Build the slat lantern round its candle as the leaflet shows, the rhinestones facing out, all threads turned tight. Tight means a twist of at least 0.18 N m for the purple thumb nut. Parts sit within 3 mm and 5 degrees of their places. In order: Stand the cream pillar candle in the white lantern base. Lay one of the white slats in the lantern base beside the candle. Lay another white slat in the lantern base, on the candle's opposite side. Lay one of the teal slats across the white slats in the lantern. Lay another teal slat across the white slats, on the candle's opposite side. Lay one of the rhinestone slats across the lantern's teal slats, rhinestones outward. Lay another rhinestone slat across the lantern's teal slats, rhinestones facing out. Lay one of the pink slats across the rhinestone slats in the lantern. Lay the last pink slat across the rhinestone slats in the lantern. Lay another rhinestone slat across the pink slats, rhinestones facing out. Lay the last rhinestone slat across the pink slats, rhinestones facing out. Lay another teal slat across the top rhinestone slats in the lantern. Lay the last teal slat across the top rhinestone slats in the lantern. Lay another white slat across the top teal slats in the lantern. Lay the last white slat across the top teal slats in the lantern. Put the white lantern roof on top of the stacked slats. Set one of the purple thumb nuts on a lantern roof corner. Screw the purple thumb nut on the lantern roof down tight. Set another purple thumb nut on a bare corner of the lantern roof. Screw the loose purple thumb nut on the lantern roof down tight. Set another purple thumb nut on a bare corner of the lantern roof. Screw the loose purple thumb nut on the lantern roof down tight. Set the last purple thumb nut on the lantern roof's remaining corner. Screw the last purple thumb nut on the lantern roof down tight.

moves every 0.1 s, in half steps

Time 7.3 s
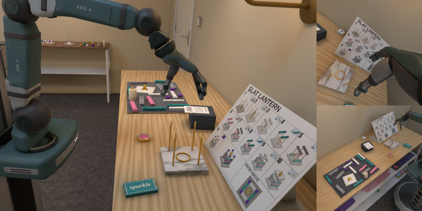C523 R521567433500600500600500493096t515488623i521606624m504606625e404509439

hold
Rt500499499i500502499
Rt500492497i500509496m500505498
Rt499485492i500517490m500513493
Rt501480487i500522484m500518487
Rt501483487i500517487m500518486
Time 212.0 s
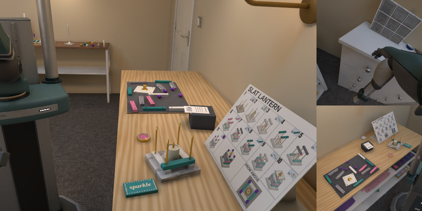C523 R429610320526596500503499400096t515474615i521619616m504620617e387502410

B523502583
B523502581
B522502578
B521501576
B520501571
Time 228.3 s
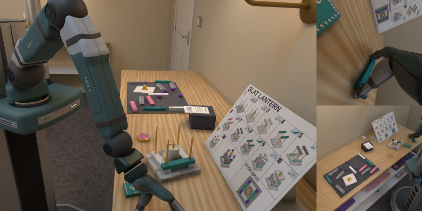C523 R505633364498584446600499495096t515482620i521608623m503615623e442510416

Rt499491495i500512493m500506494
Rt499491495i500511493m501507493
Rt500495497i500507495m501504496
Rm501501499
hold
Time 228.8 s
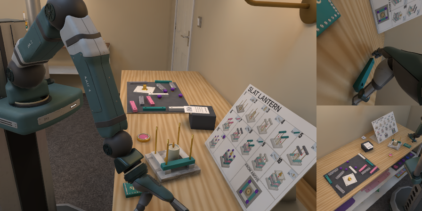C523 R505633364498584446600499495096t515474615i521620615m504621616e442510416

Rt501500499
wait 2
R500478500502502499500t500500501i500499501m500499501
R500456497504504499500t501500501
R500448493510510497500
R503458490517516496500m500499500
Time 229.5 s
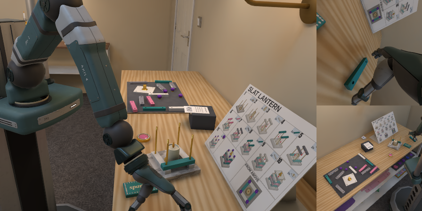C523 R505625363497587451599498490096t516474615i521619616m504620617e439505419

R503482490516516498500
R501502492512512499500
R500508497
R500504500
hold
R500500500500500500500
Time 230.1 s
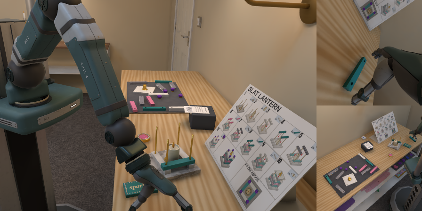C523 R505625362495591458598498483096t516474615i521619616m504620617e438505418

R500504500
R500522500
R500542500
R499546498
R499534498
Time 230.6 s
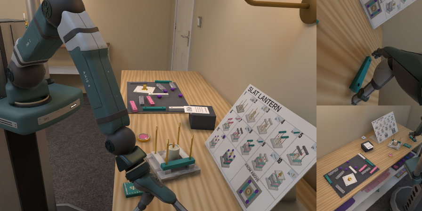C523 R505632362494591458598498482096t516474615i521619616m504620617e441509416

R500518500
hold
hold
hold
Rt500505502i500495503m500495503
Rt500505503
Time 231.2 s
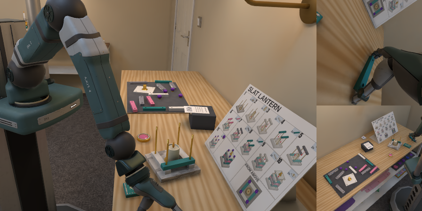C523 R505634362495591458598498483096t516476616i521617617m504617619e442511415

Ri500495503m500495503
Rt500502501i500496503m500496503
Rt500499499i500501499m500496503
Rt500497498m500496503
Rm500495503
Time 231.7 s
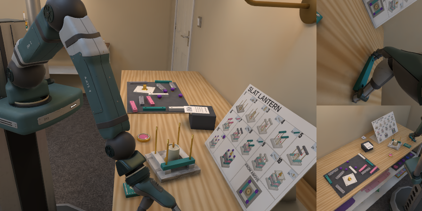C523 R505634362495591458598498483096t516476616i521615618m504611623e442511415

Rt500502501i500499501m500499500
Rt500507503i500496502m500499499
Rt500508503i500495503m500499499
Rt500505502i500496502m500497500
Rm500495501
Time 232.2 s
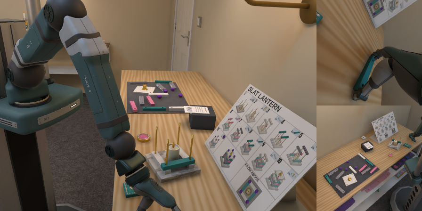C523 R505634362494591458598498483096t516480618i521613620m504612622e442511415

hold
hold
R500470500
R500436500
R500408500
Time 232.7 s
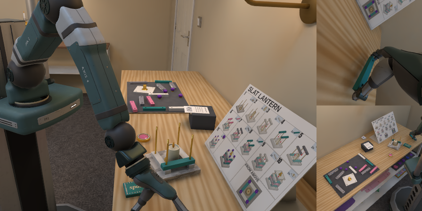C523 R505625362495591458598498483096t516480618i521613620m504611622e439507417

R500390503
R504378512500498500500t498502500
R510380527500494500500
R523414567500488500500
R534456603501480502500
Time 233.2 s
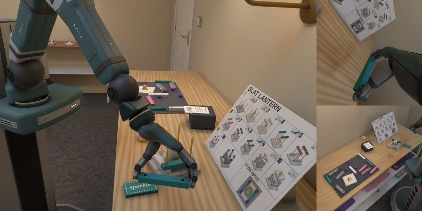C523 R508598372498591458599497490096t515480618i521613620m504611622e427491430

R537484624501476502500
R534496633501474502500
R527502638500472500500
R520502638500472500500
R512502641501472502500
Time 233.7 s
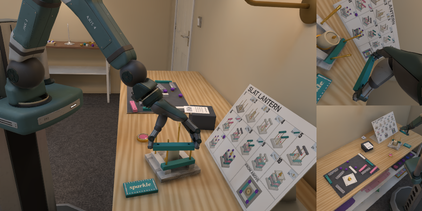C523 R515596407507590458599499514096t515479618i521613620m504611623e425486443

R505500639501472502500
R498498632500474500500
R492494623500474500500
R489490609501478502500t500502501
R491490590503482500500
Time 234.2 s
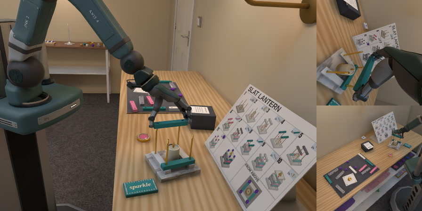C523 R514594438516590460593499537096t515479618i521613620m504611623e419483453

R494504563502488499500
R495516538500492500500
R497514520
hold
R500500503
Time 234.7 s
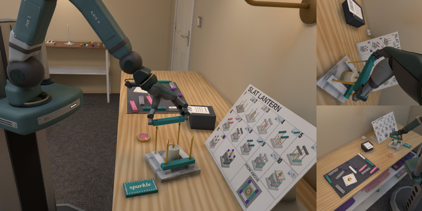C523 R513596445518590462591499541096t515479618i521613620m504611623e419483455

hold
R501502502500500500500
R503504500
R503504500499498498500
R503504500
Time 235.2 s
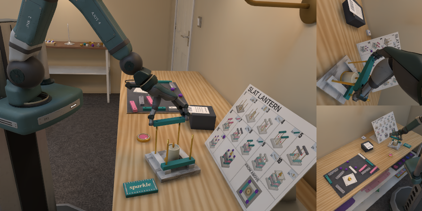C523 R514597446519590461591499542096t515479618i521613620m504611623e420483455

hold
R500500500
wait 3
R499502498498498501500
R499508498
R499510498500500500500
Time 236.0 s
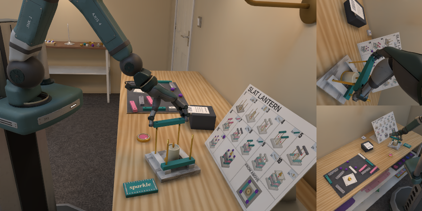C523 R514599445519590461590499543096t515479618i521613620m504611623e421483455

R500512500
R500512500
R500508500
hold
hold
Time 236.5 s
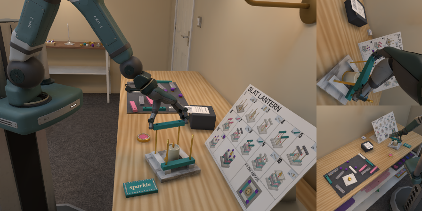C523 R514600445519590461590499543096t515479618i521613620m504611623e423484455

R500520500
R500542500
R500552500
R500552500i499498501
R498552501
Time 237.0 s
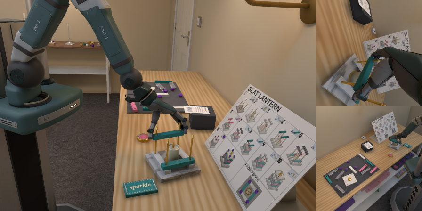C523 R514612445519590461590499543096t516479618i521613620m504611623e431488454

R498552501
R500550500
R500548500
R500542500
R500532500
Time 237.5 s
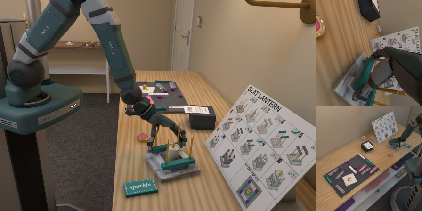C523 R514625445519590461590499543096t516479618i521613620m504611623e441495454

R500516500
hold
hold
Rt500501501i500499501m500498501
Rt500499500i500500501m501500500
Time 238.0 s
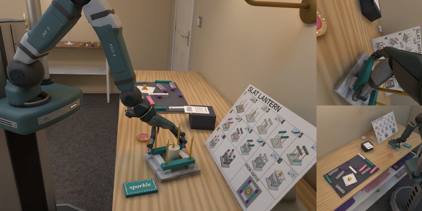C523 R514626445519590461590499543096t516479618i520614620m504611623e443496453

Rt499498499i500502499m500502499
Rt500496498i500503497m500504497
Rt500496497i500505496m500505496
Rt498497498i500504497m500506496
Rt500500499m500505497
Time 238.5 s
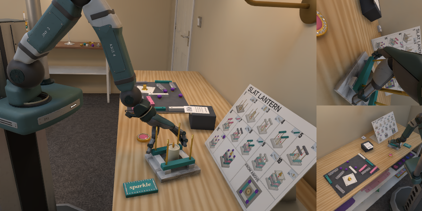C523 R514626445519590461590499543096t515474615i520619616m504618618e443496453

Ri501500499
Rt501500500
hold
hold
R495476511500498500500
R493452522500496500500
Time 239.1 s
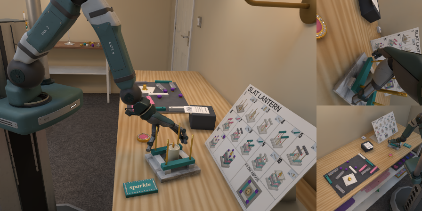C523 R513622447520590461590499544096t515474615i521619615m504620617e441495454

R502446538500492500500
R512456548500488500500
R513474535
hold
hold
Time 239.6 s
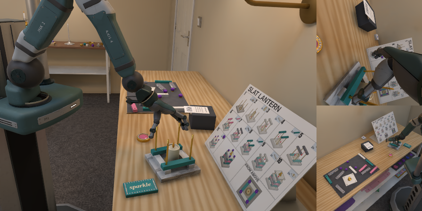C523 R515615454522590462587499549096t515474615i521619615m504620617e435490457

hold
hold
hold
R513490525500494500500t500508505i500490507m500488508
R527482555500488500500t500512507
R534474579500482500500i500489507m500487506
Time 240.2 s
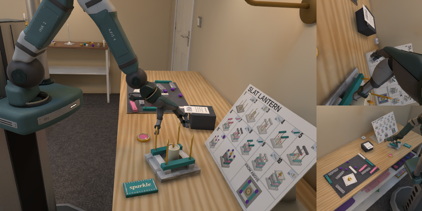C523 R519612462524590464584499554096t515482620i521611621m504610624e434490459

R537468597500480500500t500507503i500488505m500487502
R537464611502478499500t500512503i500488503m500488501
R535462622502476499500t500512502i500490501m500487500
R530462628500476500500t500508501i500487500m500488500
R522464631500476500500i500487500m500488500
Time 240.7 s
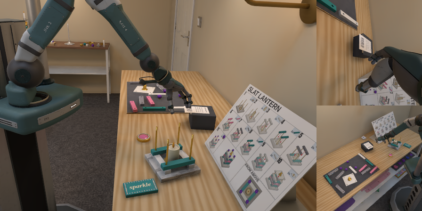C523 R528602493531590469571499571079t515497624i521592625m504590625e434491469

R515464632502476499500t500508500i500487500m500488500
R509464633502478499500t500514500i500487500m500488500
R502466626502478499500t500513500i500487500m500488500
R498470617500480500500t500513500i500493500m500495500
R494474602500482500500t500512500i500495500m500495500
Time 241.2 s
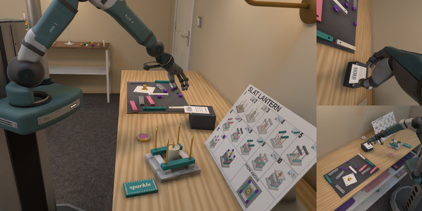C523 R530593526537590476555500583046t515513624i521575625m504575625e434493479

R493478586502486499500t500506500i500500501m500499500
R494488551t500501500i500496500m500497500
R497496520t500503500i500498500
Rt500504500
R498498501500500500500t500501500i500499500
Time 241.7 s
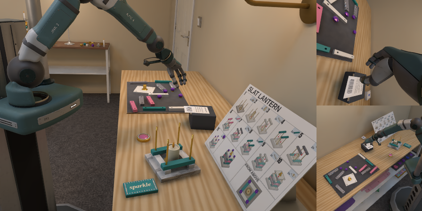C523 R530591535538590479551499586037t515520624i521572625m504572625e434494483

Rt500504500i500497500m500498500
Rt500499500i500500499m500501500
Rt500502500i500501500m500501500
Rm500501500 B500500494
B499500483
B499500470
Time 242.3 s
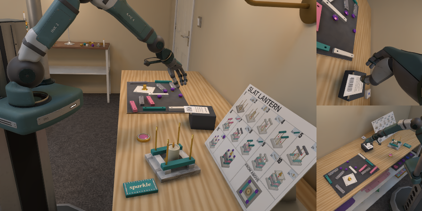C523 R531591532538590478553499585035t515521624i521572625m504572625e434494482

R500500497 B499500459
B498500449
R500500497 B498500440
B498500433
R500500497 B497500427
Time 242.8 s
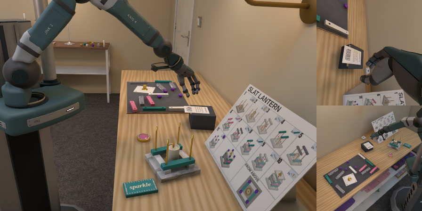C523 R540591499532590471569499573035t515522624i521572625m504572625e435494470

B497500424
B497500422
B497500423
B497500425
B498500429
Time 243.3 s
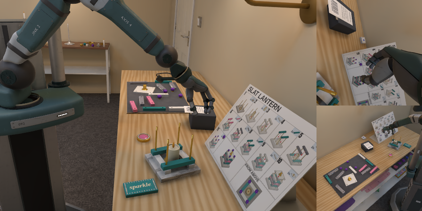C523 R542591452523590463587499550035t515522624i521572625m504572625e433494454

B498500436
B498500444
B498500453
B498500463
R500500500 B499500475
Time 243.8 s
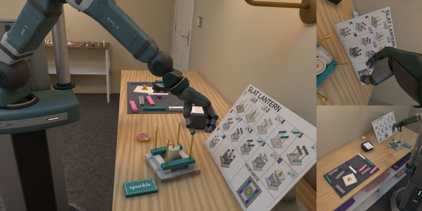C523 R536591419515590459595499532035t515522624i521572625m504572625e429494443

B500500488
R500500503 B498500497
B493500500
B485500498
B478500496
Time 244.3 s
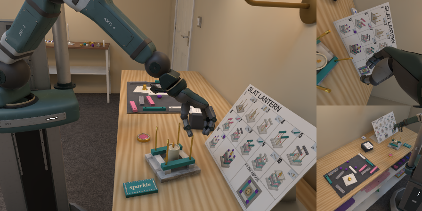C523 R533591418514590459595499530035t515522624i521572625m504572625e428494444

B471500494
B465500492
B458500491
B452501490
B447501489
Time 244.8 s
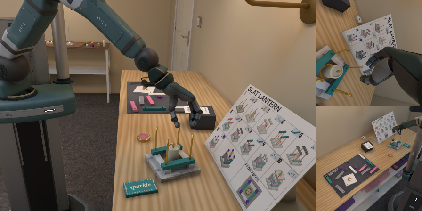C523 R524591433513590458596499527035t515522624i521572625m504572625e419494461

B443501490
B439501490
B435501489
B431501489
B429501488
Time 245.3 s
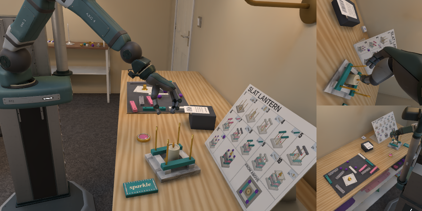C523 R509591457511590458597499523035t515522624i521572625m504572625e405494491

B429501488
B428501488
B428501488
B428501487
B430501488
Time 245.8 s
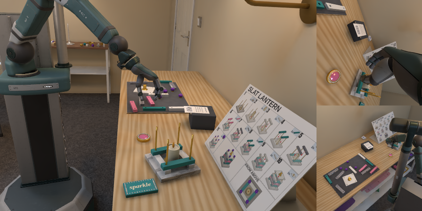C523 R493591487509590457598499518035t515522624i521572625m504572625e391494525

R502500499 B432501488
B435501489
B439501490
B443500491
B448500491
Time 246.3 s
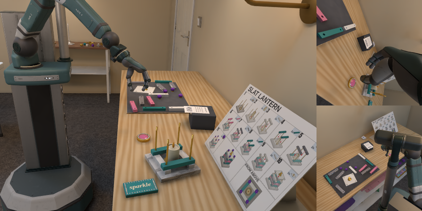C523 R480591514507590457599499514035t515522624i521572625m504572625e380494556

B453500491
B459500491
B466500493
B472500494
B479500496
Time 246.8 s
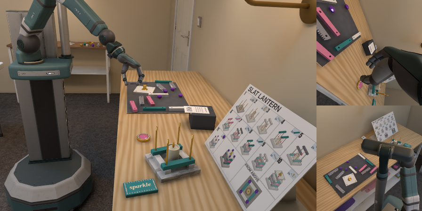C523 R473591530506590457599499511035t515522624i521572625m504572625e374494575

B486500497
B494500499
hold
hold
hold
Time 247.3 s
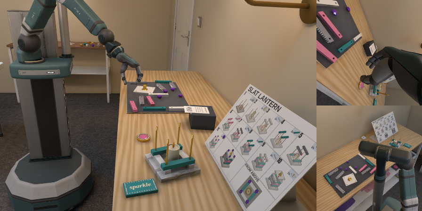C523 R471591532506590457599499511035t515522624i521572625m504572625e372494578

hold
R507480510
R517464524503498500500
R537478555507496500500
R556506583510494500500
